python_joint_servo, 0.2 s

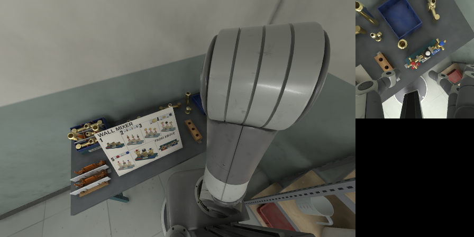R joints -65 11 -93 132 10 39 57, 456 -173 231, 25 -12 -96, -33 -94 3, 70, tips 0 -48 174, 30 122 159, 0 45 176, -30 124 157. Torso joints 809. Camera 13 148 820, 59 -8 -80, -13 -99 0
arm.servo_j([-1.133, 0.193, -1.618, 2.308, 0.177, 0.686, 1.000])
arm.gripper.move(0.070)
arm.move_thumb(0.000, -0.048, 0.174)
arm.move_index(0.030, 0.122, 0.159)
arm.move_middle(0.000, 0.045, 0.176)
arm.move_ring(-0.030, 0.124, 0.157)
torso.move(0.809)

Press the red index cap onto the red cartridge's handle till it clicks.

arm.servo_j([-1.317, 0.203, -1.805, 2.331, 0.201, 0.675, 0.975])
arm.move_index(0.030, 0.125, 0.157)
arm.move_ring(-0.030, 0.123, 0.158)
